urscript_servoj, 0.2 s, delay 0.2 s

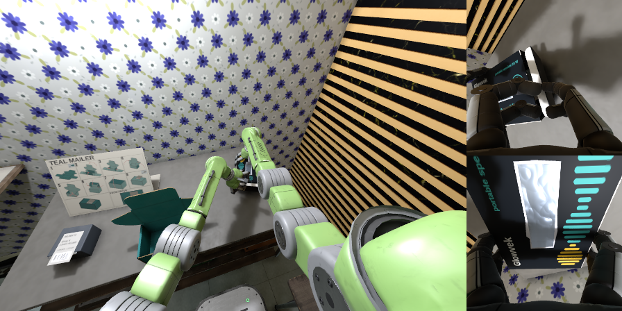R joints 8 45 20 26 26 -96 -47, 711 -292 878, 17 -7 -98, 36 93 0, 126, tips 18 -77 144, 18 77 143, -18 77 144, -18 -76 144. L joints -30 23 36 37 56 -92 8, 552 -213 894, 3 -56 -83, -67 61 -44, 0, tips 1 2 144, 18 -11 108, -18 -12 108, -18 11 108. Torso joints 733. Base. Camera 112 -23 1583, 69 -20 -70, -28 -96 0
servoj([0.1312, 0.7791, 0.3480, 0.4524, 0.4601, -1.6719, -0.8279]) # right
rq_move(0) # right
set_thumb([0.018, -0.077, 0.144]) # right
set_index([0.018, 0.077, 0.143]) # right
set_middle([-0.018, 0.077, 0.144]) # right
set_ring([-0.018, -0.076, 0.144]) # right
servoj([-0.5305, 0.3953, 0.6308, 0.6474, 0.9728, -1.6002, 0.1416]) # left
rq_move(255) # left
set_thumb([0.001, 0.002, 0.144]) # left
set_index([0.018, -0.011, 0.108]) # left
set_middle([-0.018, -0.012, 0.108]) # left
set_ring([-0.018, 0.011, 0.108]) # left
set_torso([0.733])
set_base([0.000, 0.000, 0.0000])

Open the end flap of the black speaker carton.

servoj([0.1348, 0.7666, 0.3516, 0.4559, 0.4687, -1.6782, -0.8452]) # right
rq_move(6) # right
set_thumb([0.018, -0.066, 0.148]) # right
set_index([0.018, 0.055, 0.150]) # right
set_middle([-0.018, 0.043, 0.152]) # right
set_ring([-0.018, -0.041, 0.152]) # right
servoj([-0.5274, 0.2538, 0.7303, 0.7836, 0.9575, -1.5456, 0.1773]) # left
rq_move(242) # left
set_thumb([-0.001, 0.008, 0.148]) # left
set_ring([-0.018, 0.011, 0.109]) # left
set_base([0.000, 0.000, -0.0001])
